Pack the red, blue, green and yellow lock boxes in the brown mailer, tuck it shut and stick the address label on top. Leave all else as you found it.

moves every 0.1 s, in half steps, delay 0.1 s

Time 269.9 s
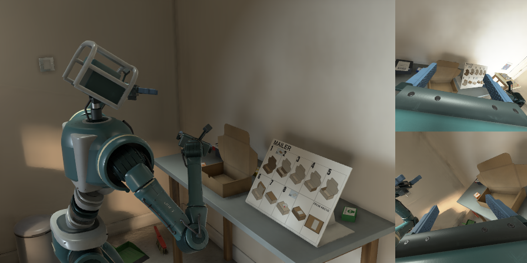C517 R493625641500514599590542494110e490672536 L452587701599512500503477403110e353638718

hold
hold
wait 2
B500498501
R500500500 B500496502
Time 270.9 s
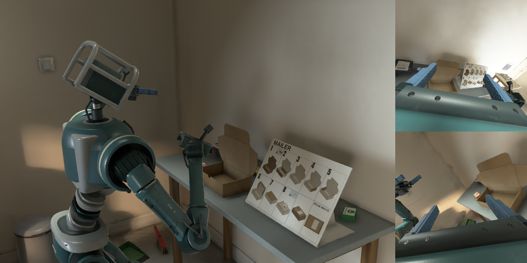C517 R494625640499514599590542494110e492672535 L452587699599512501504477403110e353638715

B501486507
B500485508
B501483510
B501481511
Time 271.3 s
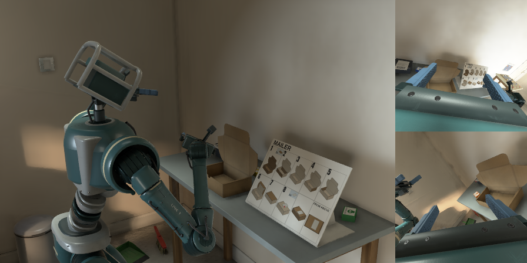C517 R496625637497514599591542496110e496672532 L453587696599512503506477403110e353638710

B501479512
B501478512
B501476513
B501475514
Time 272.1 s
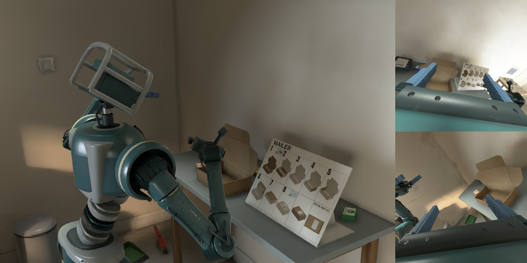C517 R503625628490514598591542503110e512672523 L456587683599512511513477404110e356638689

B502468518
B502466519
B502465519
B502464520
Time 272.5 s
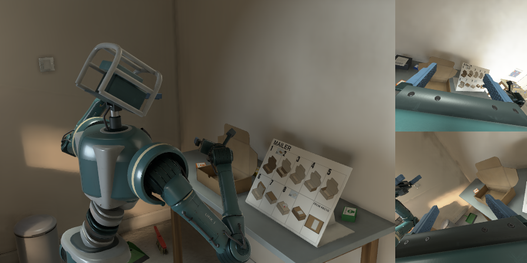C517 R509625622485514598590542508110e523672518 L459587675598512516519477404110e358638676

B502463520
B502462521
B502461521
B502461522
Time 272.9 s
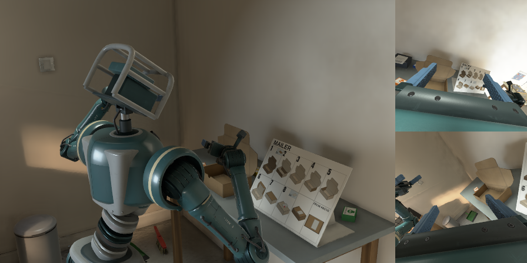C517 R516625616479514597590542513110e536672512 L462587665597512522524477406110e362638660

B502460523
B503460523
B503459523
B503458523
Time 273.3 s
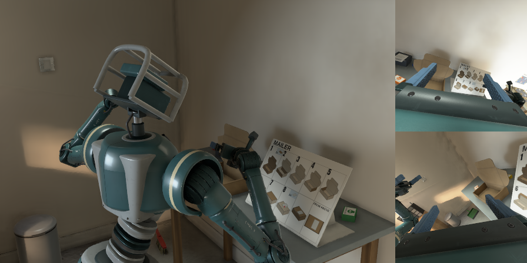C517 R523625609473514595589542519110e550672507 L467587655595512528530477408110e367638643

B502457523
B502458523
B502458524
B503457524
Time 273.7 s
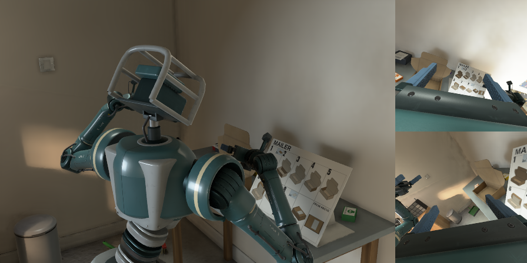C517 R532625602466514593587542525110e566672503 L473587644593512534536477410110e374638626

B503457524
B503458523
B502458523
B502458524
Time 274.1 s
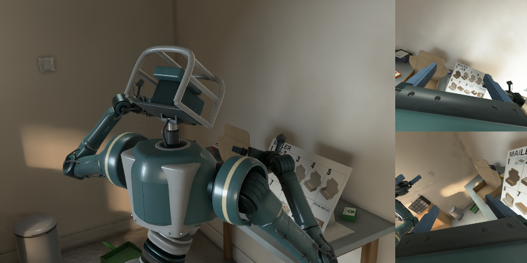C517 R541625597460514590585542531110e582672500 L479587634590512541543477413110e382638610

B502458524
B503458523
B503459522
B503460522
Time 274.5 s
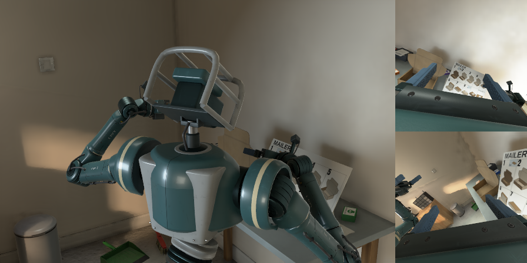C517 R550625592454514588583542537110e598672497 L486587625587512547548477416110e391638593

B502461522
B502461522
B502462521
B502462521
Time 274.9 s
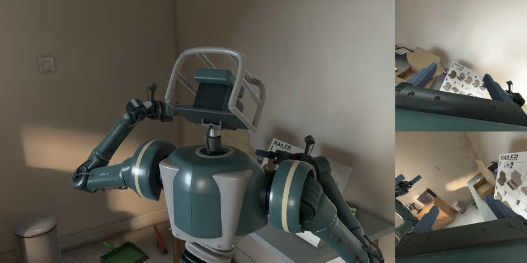C517 R560625587448514584580542542110e613672496 L493587616584512552554477419110e400638579

B502464520
B502465520
B502467519
B502467518
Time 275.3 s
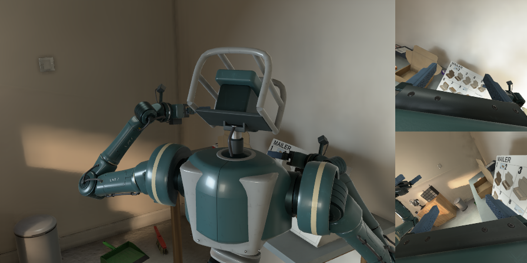C517 R568625584443514581578542547110e627672496 L500587609581512557559477422110e410638566

B502468517
B502470516
B501472516
B501473515
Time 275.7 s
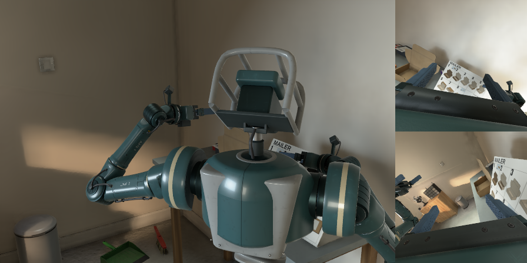C517 R576625581439514578575542551110e639672497 L507587603578512561562477425110e419638556

B501474515
B501476513
B501478512
B501479511
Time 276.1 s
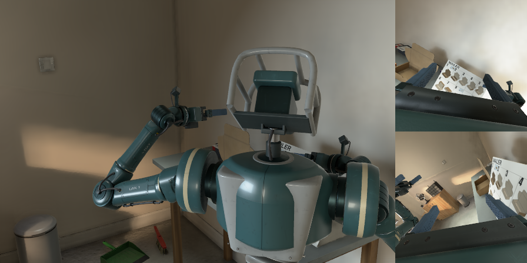C517 R583625580436514575573542554110e649672498 L513587598575512565566477428110e426638547

B501481511
B501483510
B501484509
B501486508
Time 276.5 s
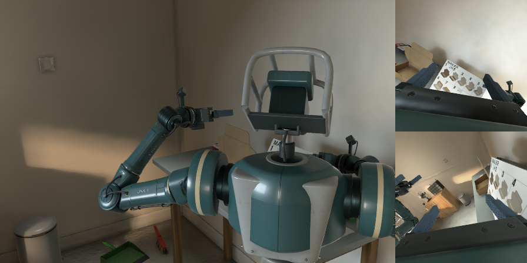C517 R587625579434514573571542556110e656672499 L517587595573512567568477430110e432638541

B501488507
B500490505
B500492504
B500494503
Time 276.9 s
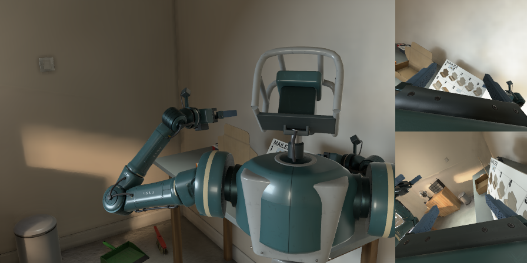C517 R590625578432514572570542558110e661672500 L520587593572512569569477432110e436638537

B500496503
B500497502
hold
hold
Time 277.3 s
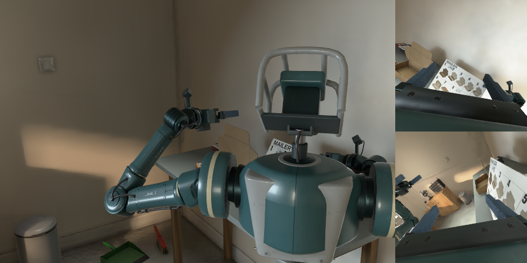C517 R592625578432514572570542558110e663672500 L521587592571512569570477432110e437638536

hold
hold
hold
R524504485499494494488
R550506466496488485500
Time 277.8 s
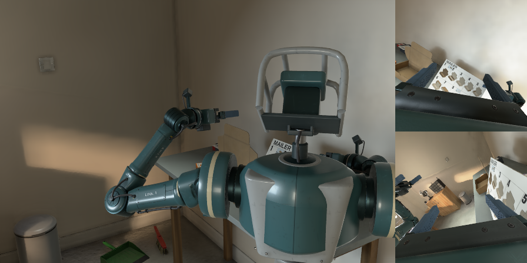C517 R592625578432514572570542558110e663672500 L521587592571512569570477432110e438638536

R579510445493482477500
R594514435491476471500e576440419
R604518436492474467500e560444423
R605522444492472463500e543448443
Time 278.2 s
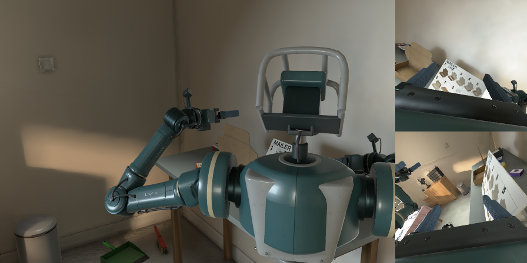C517 R606627567427528562568535564098e677662487 L521587592571512569570477432110e438638536

R599530468493474457500
R590538491494476453500
R579544514494478451500
R569546530494482451500
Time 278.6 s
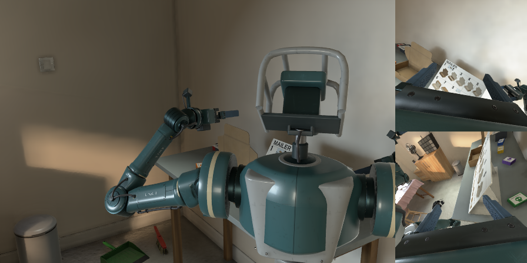C517 R627632559429552546563520575098e684651479 L521587592571512569570477432110e438638536

R559548545496484451500
R552550555498486451500
R546556568498486451500
R541564579496486451500
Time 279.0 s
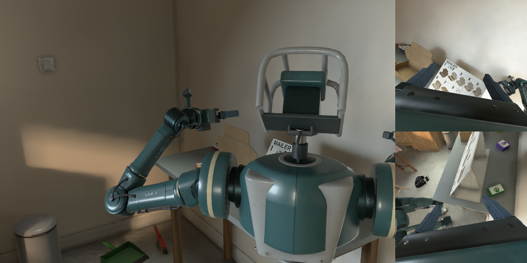C517 R640642567446576536557502582098e687644489 L521587592571512569570477432110e438638536

R531570590492488453500
R519574597489490458500
R502576601486494466500
R490576602483496474500
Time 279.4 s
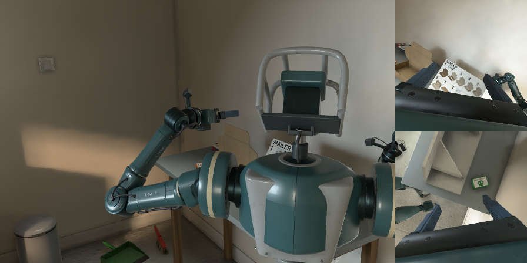C517 R647657585470592525547491588098e682642508 L521587592571512569570477432110e438638536

R478576600482498480500
R472574595482500486500
R472562579485502488500
R479546560489502491500
